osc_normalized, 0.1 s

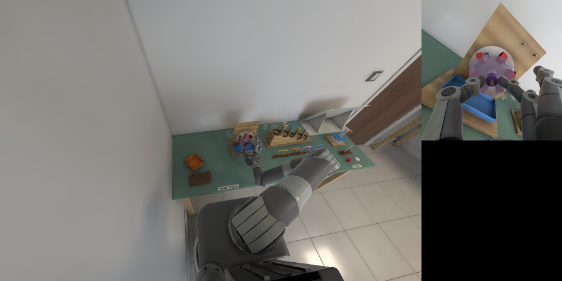R 613 -228 119, 100 2 1, 1 -81 59, 23, tips 0 -24 176, 30 96 176, 0 22 178, -30 94 176. Base. Camera 15 146 998, 61 -9 -79, -14 -99 0

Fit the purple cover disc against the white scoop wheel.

[0.000, 0.000, 0.000, 0.000, 0.000, 0.000, 0.63, 0.000, -0.009, 0.000, 0.000, 0.000, 0.000, 0.000, 0.007, -0.004, 0.000, 0.000, 0.000, 0.000, 0.000, 0.000]
